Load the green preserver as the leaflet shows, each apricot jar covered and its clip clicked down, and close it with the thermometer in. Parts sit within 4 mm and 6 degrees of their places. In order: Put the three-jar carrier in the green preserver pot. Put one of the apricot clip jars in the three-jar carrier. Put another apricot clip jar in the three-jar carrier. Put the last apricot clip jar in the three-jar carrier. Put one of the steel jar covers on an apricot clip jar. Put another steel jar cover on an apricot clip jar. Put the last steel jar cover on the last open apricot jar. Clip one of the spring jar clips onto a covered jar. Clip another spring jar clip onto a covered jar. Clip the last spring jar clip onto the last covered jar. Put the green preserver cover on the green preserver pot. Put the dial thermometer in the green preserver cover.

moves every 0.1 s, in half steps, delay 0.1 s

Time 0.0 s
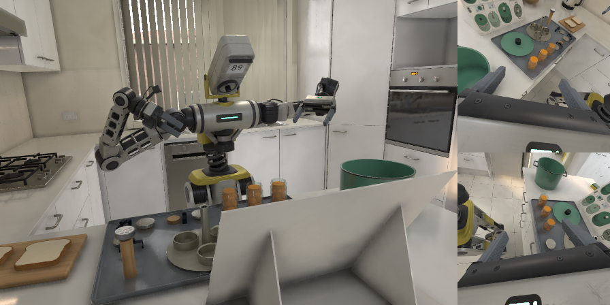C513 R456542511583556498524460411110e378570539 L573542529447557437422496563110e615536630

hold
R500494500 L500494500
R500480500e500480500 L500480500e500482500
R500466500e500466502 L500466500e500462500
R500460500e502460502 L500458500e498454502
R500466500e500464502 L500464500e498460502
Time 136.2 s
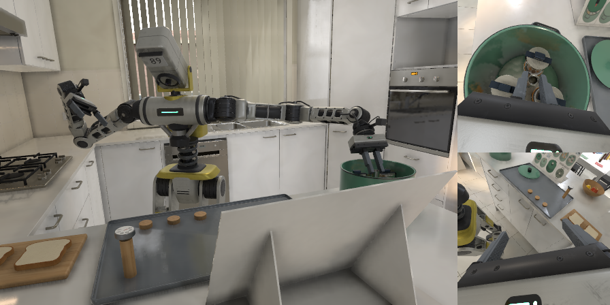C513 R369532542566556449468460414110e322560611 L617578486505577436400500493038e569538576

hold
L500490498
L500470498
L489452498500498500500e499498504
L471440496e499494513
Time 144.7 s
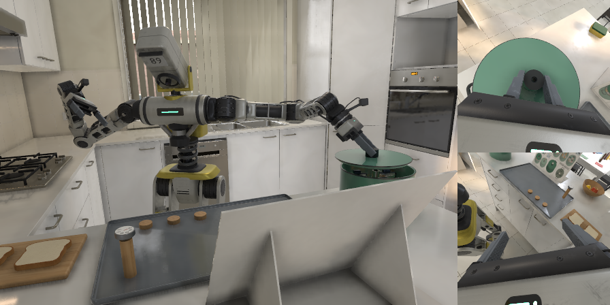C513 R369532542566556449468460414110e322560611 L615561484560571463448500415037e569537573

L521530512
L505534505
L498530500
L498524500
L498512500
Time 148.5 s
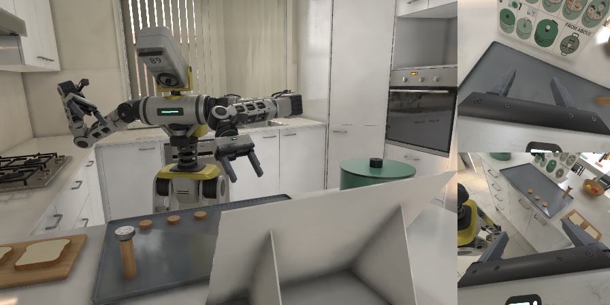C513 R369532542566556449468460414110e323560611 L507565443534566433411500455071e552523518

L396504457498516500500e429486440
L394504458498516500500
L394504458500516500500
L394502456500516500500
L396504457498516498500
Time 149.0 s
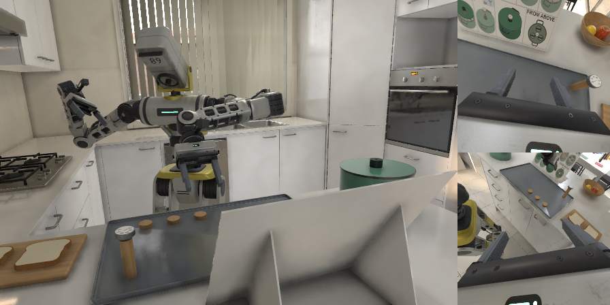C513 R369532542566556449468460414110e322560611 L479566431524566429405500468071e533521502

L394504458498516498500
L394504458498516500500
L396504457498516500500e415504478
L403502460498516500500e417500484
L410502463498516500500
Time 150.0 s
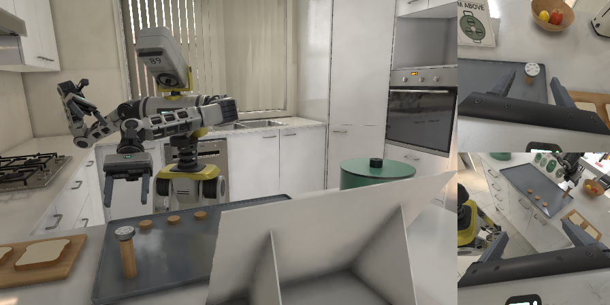C513 R369532542566556449468460414110e322560611 L437568414509564424401500489071e495524491

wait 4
L502500500
hold
hold
hold
L502512489
L504526479
L504536472
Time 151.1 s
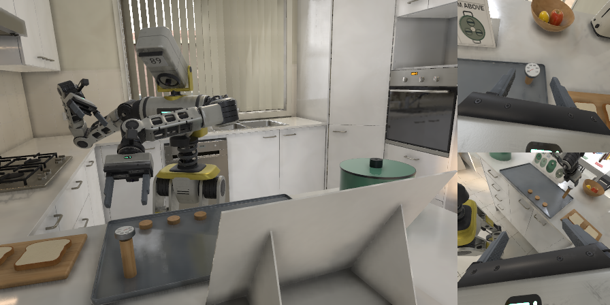C513 R369532542566556449468460414110e322560611 L438568413508564424401500489071e495525491

L503538469
L503536469
L504534471
L503528475
L504524479
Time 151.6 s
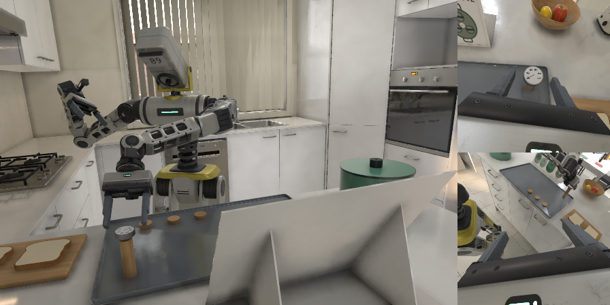C513 R369532542566556449468460414110e322560611 L439578405509564424401500489071e489531491

L501514487
hold
hold
L500500500500502500460
L500500500500502500460
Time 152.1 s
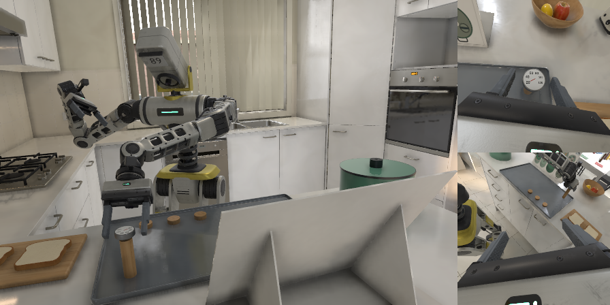C513 R369532542566556449468460414110e322560611 L439581402509564424401500489071e487533492

L500500500500500500460
L500498500500500500490
L500500500500500500490
L500500500500500500490
hold
hold
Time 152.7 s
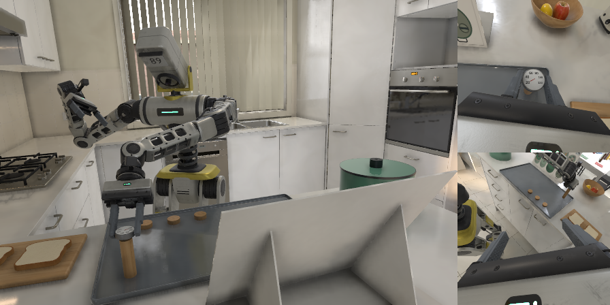C513 R369532542566556449468460414110e322560611 L439581402508564424401500490042e487533492

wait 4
L498500500
hold
hold
hold
L500478500
L500454500
L500426500
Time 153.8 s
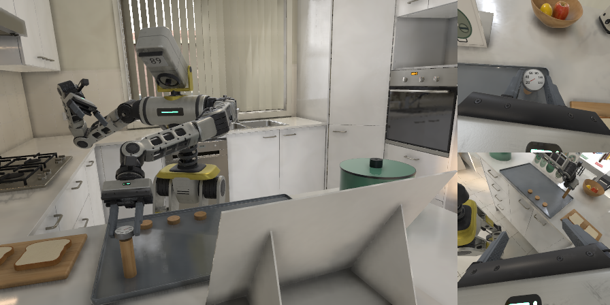C513 R369532542566556449468460414110e322560611 L439580402508564424401500490042e487533492

L500410502
L505398503
L516400507
L546428523500502500500
L576460539500504500500
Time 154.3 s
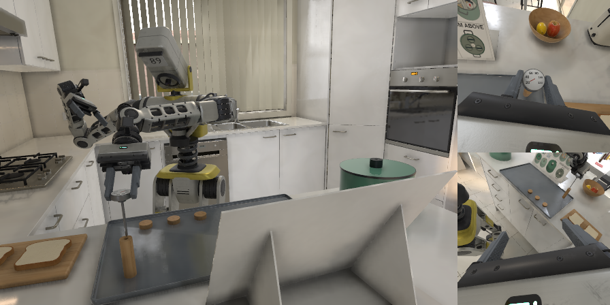C513 R369532542566556449468460414110e322560611 L440556403508564424401500490042e490521492

L594482545500504500500e622482514
L596490546500504500500e618482525
L597494548502504500500e614490534
L597494550502506500500
L599492550
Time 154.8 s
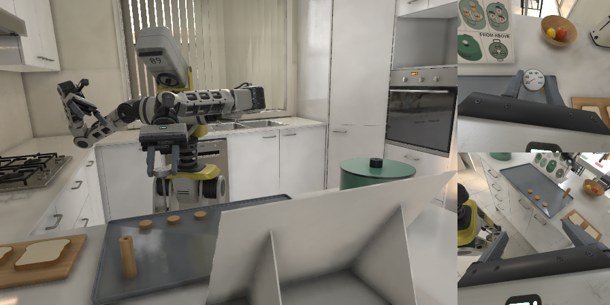C513 R369533542566556449468460414110e322561611 L463550414505564423400500494042e520516496

L599494548500504500500
L597492548500506500500
L597492548500506500500
L597494550502504500500
L597494548502504500500
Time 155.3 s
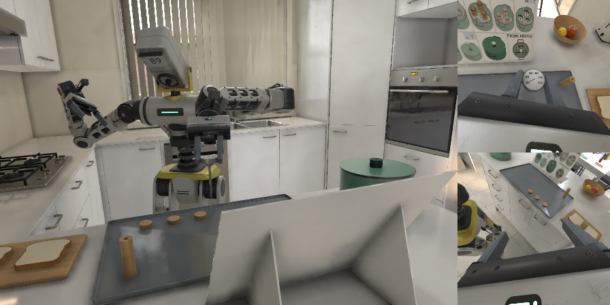C513 R369532542566556449468460414110e322560611 L489547427501564423400500499042e546519512

L597492548500506500500
L597492548
L597492548500504500500
L597490548500506500500
L597490548
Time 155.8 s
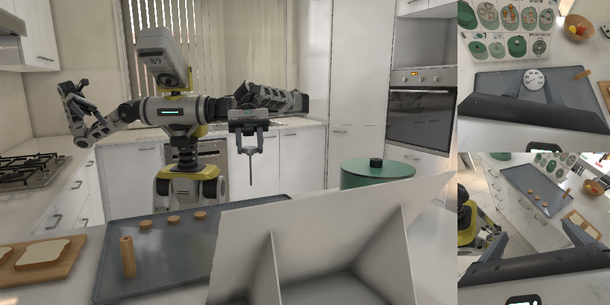C513 R369532542566556449468460414110e322560611 L514545440498564423400500503042e563525535

L597490548500504500500
L597492548502506500500
L597492548e511532577
L595490549500504500500e504536567
L595490549500506500500e500532557
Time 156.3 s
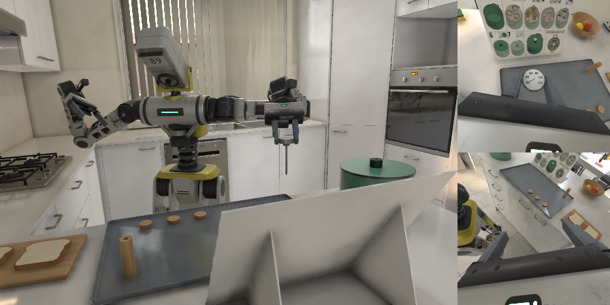C513 R369532542566556449468460414110e322560611 L540543454494564424400500508042e570533558

L597492548e498530554
L597492548500504500500
L597492548500506500500
L597492548
L596490546500504498500
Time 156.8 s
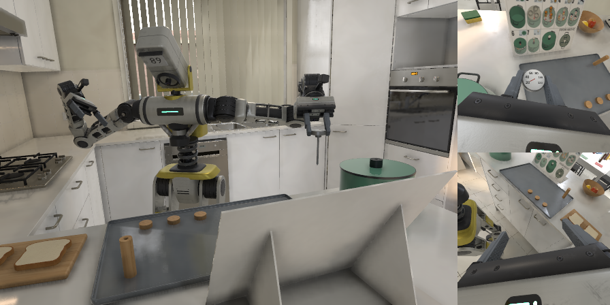C513 R369532542566556449468460414110e323560611 L566540467490564424401499513042e569540571

L595490549500506498500e497512507
L595492549500506500500
L595492549502504500500
L592492545502504500500
L583492541
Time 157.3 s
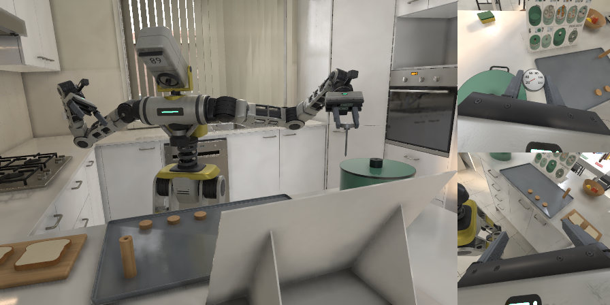C513 R369532542566556449468460414110e323560611 L591538480486564424402500518042e568542574

L564494531500502498500
L546496523500502498500
L525498511
hold
hold
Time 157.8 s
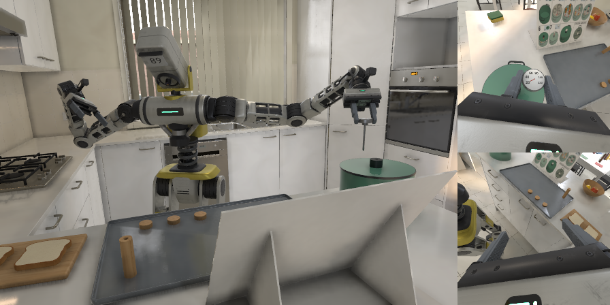C513 R369532542566556449468460414110e323560611 L607537487484564425402500520042e569538570

hold
hold
hold
L502498500
hold
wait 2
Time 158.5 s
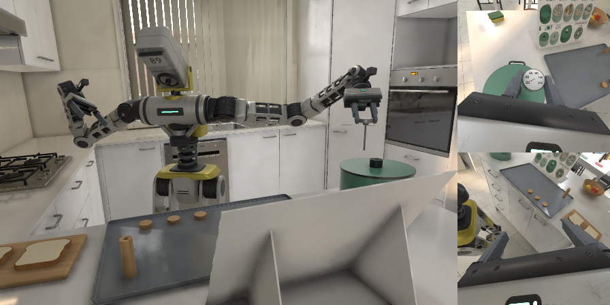C513 R369532542566556449468460414110e323560611 L607536487485564425402500520042e569538570

L521500495e503492477
L539502491e504486460
L543514489
L539526489502500500500
L525532494
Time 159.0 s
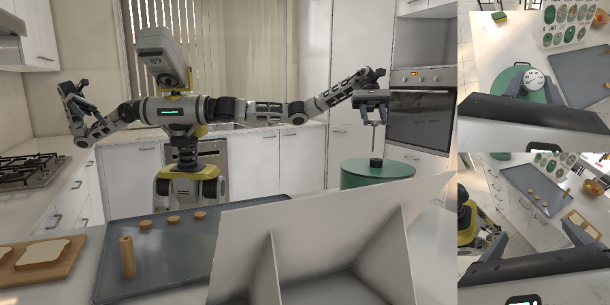C513 R369532542566556449468460414110e322560611 L614538486484564425402500520042e570536564

L510536498
L502540502
L500544502
L500552500
L498558500
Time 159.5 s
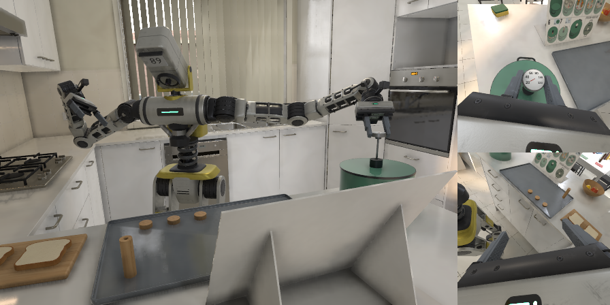C513 R369532542566556449468460414110e322560611 L617549485484565425402500520042e570537565

L498558500
L500556502
L500546500e495522505
L500534500
L500518500
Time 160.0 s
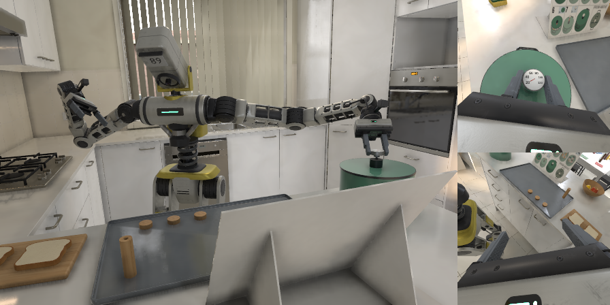C513 R369532542566556449468460414110e322560611 L616563485484564425402500520042e569542569

hold
hold
hold
L500500500500500500520
hold
hold
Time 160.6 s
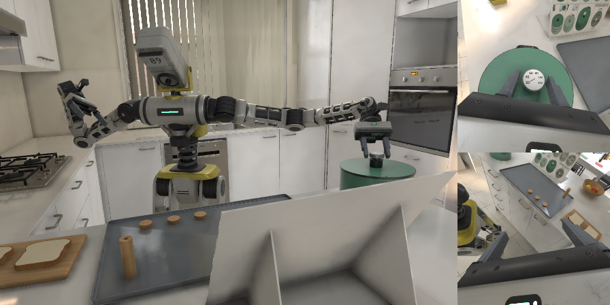C513 R369532542566556449468460414110e322560611 L616565485484564425402500520062e569544569

L500500500
L501490506
L503472514
L506450525500500500540
L506432538500500500540
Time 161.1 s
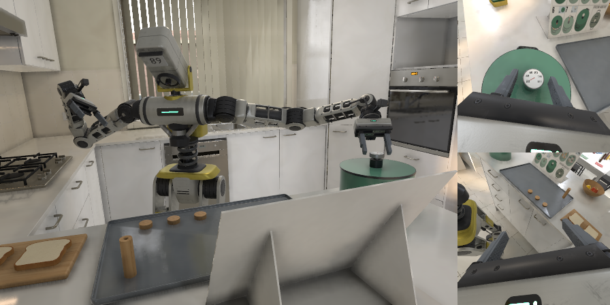C513 R369532542566556449468460414110e322560611 L617561487484564425402500520062e569543569

L510424553500500500540
L515422566500500500540
L516428572500500500540e503476505
L514434571500500500533
L513446561
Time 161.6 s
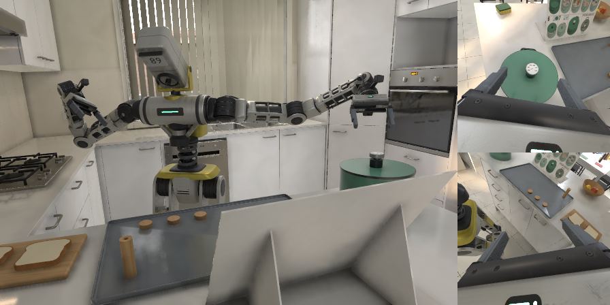C513 R369532542566556449468460414110e323560611 L620541503485564425402500520102e569537572

L510460547
L506476527
L503490512
hold
hold
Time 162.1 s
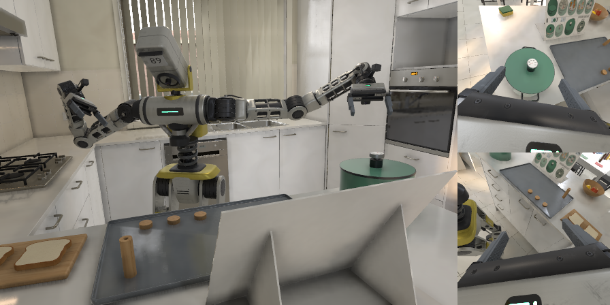C513 R369532542566556449468460414110e323560611 L622533512485564425402500520110e570531573

hold
hold
hold
hold
hold
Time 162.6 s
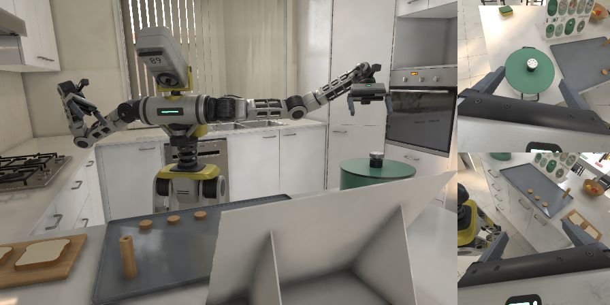C513 R369532542566556449468460414110e323560611 L622533512485564425402500520110e570531573

hold
hold
hold
hold
hold
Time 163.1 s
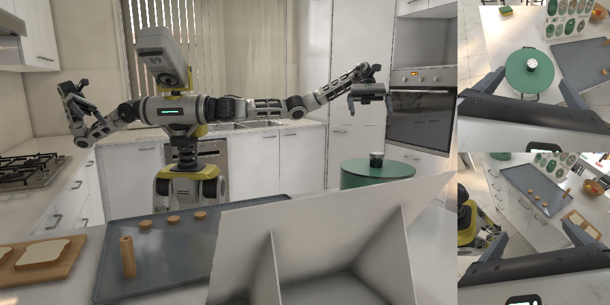C513 R369532542566556449468460414110e323560611 L622533512485564425402500520110e570531573

done
